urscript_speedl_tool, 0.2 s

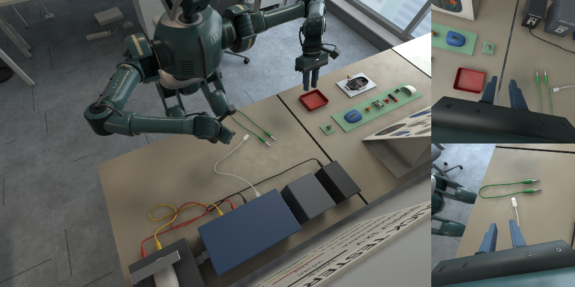R 36 697 445, 35 83 44, 79 -1 -61, 27. L 364 630 613, 19 90 -38, -90 0 -44, 27. Base. Camera 813, 0 87 49, 100 0 0

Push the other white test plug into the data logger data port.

speedl(in_tool([0.000, 0.000, 0.000, 0.00, 0.00, 0.00]), a=5) # right
rq_move(193) # right
speedl(in_tool([0.000, 0.000, 0.000, 0.00, 0.00, 0.00]), a=5) # left
rq_move(193) # left
set_base([0.008, 0.008, 0.00])
